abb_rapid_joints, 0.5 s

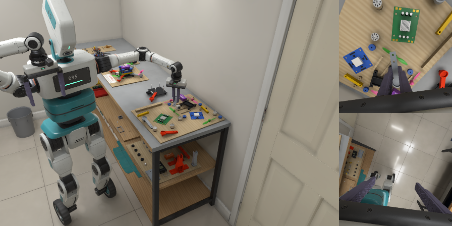R joints 155 42 -113 106 -39 102 -121, 318 -194 403, 0 0 -100, 0 -100 0, 128. L joints 114 97 -114 92 -99 92 -60, 317 621 92, -7 11 -99, -83 -56 -1, 17. Torso joints 395. Base. Camera 1452 -514 1020, -61 58 -54, 67 74 3
T_ROB_R: MoveAbsJ [155.3,42.5,-112.8,105.9,-39.4,101.8,-121.0], vmax, fine, tool0;
T_ROB_R: g_MoveTo 128.0;
T_ROB_L: MoveAbsJ [113.5,96.9,-114.4,92.2,-99.3,92.3,-60.1], vmax, fine, tool0;
T_ROB_L: g_MoveTo 16.7;
Set_torso [395.2];
Set_base [0.0,0.0,0.0];

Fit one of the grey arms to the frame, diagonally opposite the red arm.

T_ROB_R: MoveAbsJ [155.3,42.4,-112.8,105.9,-39.5,101.7,-120.9], vmax, fine, tool0;
T_ROB_L: MoveAbsJ [116.7,115.7,-105.4,93.5,-105.5,100.3,-79.1], vmax, fine, tool0;
T_ROB_L: g_MoveTo 0.0;
